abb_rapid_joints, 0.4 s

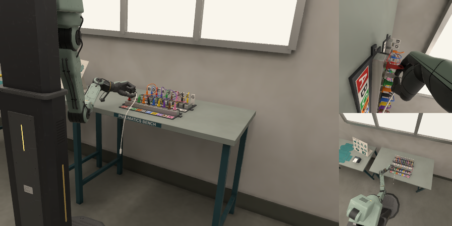R joints -18 13 97 -69 -67 -4, 680 -49 937, 16 -91 -38, 98 9 20, 0, tips 20 47 127, 25 66 130, 8 53 77, -13 51 69. Torso joints 608. Base. Camera -900 -839 1400, 90 31 -31, 35 -94 7
MoveAbsJ [-17.8,12.9,97.3,-68.6,-67.3,-4.3], vmax, fine, tool0;
g_MoveTo 0.0;
Set_thumb [20.3,47.3,126.8];
Set_index [24.8,65.7,129.8];
Set_middle [8.1,53.3,77.4];
Set_ring [-13.5,50.7,69.1];
Set_torso [607.8];
Set_base [0.0,0.0,0.0];

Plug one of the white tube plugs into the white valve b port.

MoveAbsJ [-17.9,12.7,97.1,-68.9,-67.2,-4.4], vmax, fine, tool0;
g_MoveTo 13.4;
Set_thumb [22.4,33.8,129.2];
Set_index [23.2,78.6,130.5];
Set_middle [8.1,52.6,86.0];
Set_ring [-13.4,48.8,79.4];
Set_base [0.2,0.0,0.0];
